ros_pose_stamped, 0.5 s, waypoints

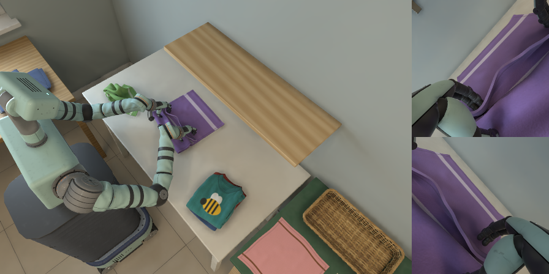R 584 -106 19, 6 0 -100, 100 -2 6, 57, tips 13 5 104, 18 75 106, 4 74 106. L 578 85 19, 6 -1 -100, -100 1 -6, 38, tips 13 -16 104, 17 -65 105, 4 -67 105. Base. Camera 170 -743 1276, 33 39 -86, 77 -64 0
right_pose: {position: {x: 0.5840, y: -0.1059, z: 0.0193}, orientation: {x: 0.712, y: 0.701, z: 0.023, w: 0.022}}
right_gripper: {position: 0.0568}
right_thumb: {thumb_x: 0.0127, thumb_y: 0.0052, thumb_z: 0.1042}
right_index: {index_x: 0.0176, index_y: 0.0747, index_z: 0.1055}
right_middle: {middle_x: 0.0038, middle_y: 0.0745, middle_z: 0.1057}
left_pose: {position: {x: 0.5783, y: 0.0850, z: 0.0193}, orientation: {x: -0.703, y: 0.711, z: -0.024, w: 0.021}}
left_gripper: {position: 0.0377}
left_thumb: {thumb_x: 0.0129, thumb_y: -0.0155, thumb_z: 0.1041}
left_index: {index_x: 0.0173, index_y: -0.0646, index_z: 0.1046}
left_middle: {middle_x: 0.0036, middle_y: -0.0669, middle_z: 0.1049}
base: {forward: 0.0000, left: 0.0000, turn_left: 0.000}

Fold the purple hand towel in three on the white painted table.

right_pose: {position: {x: 0.5846, y: -0.1063, z: 0.0250}, orientation: {x: 0.712, y: 0.701, z: 0.024, w: 0.023}}
right_gripper: {position: 0.0476}
right_thumb: {thumb_x: 0.0126, thumb_y: 0.0112, thumb_z: 0.1047}
right_index: {index_x: 0.0176, index_y: 0.0690, index_z: 0.1052}
right_middle: {middle_x: 0.0038, middle_y: 0.0697, middle_z: 0.1049}
left_pose: {position: {x: 0.5780, y: 0.0844, z: 0.0257}, orientation: {x: -0.703, y: 0.711, z: -0.025, w: 0.022}}
left_gripper: {position: 0.0439}
left_thumb: {thumb_x: 0.0129, thumb_y: -0.0114, thumb_z: 0.1041}
left_index: {index_x: 0.0173, index_y: -0.0672, index_z: 0.1046}
left_middle: {middle_x: 0.0036, middle_y: -0.0680, middle_z: 0.1049}
